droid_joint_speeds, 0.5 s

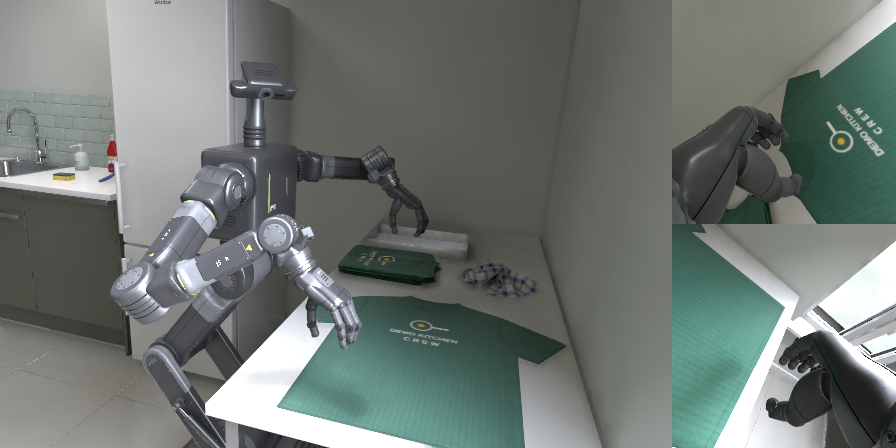R joints -5 59 24 122 59 -84 16, 382 -429 994, 0 0 -100, 100 0 0, 49, tips 15 17 124, 21 80 125, 4 82 125, -12 84 122, -27 86 109. L joints 84 42 -72 126 57 -98 77, 424 120 1064, 0 0 -100, -100 0 0, 49, tips 15 -17 124, 21 -80 125, 4 -82 125, -12 -83 122, -27 -86 110. Torso joints 330. Base. Camera 645 -1245 1450, -29 92 -26, 95 31 4

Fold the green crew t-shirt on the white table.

[-0.15, -0.20, -0.18, -0.02, -0.28, 0.24, -0.03, 0.41, 0.000, 0.000, 0.000, 0.000, 0.000, 0.000, 0.000, 0.000, 0.000, 0.000, 0.000, 0.000, 0.000, 0.000, 0.000, -0.42, 0.43, -0.16, 0.27, -0.44, 0.34, 0.00, 0.41, 0.000, 0.000, 0.000, 0.000, 0.000, 0.000, 0.000, 0.000, 0.000, 0.000, 0.000, 0.000, 0.000, 0.000, 0.000, 0.000, 0.000, 0.000, 0.000]
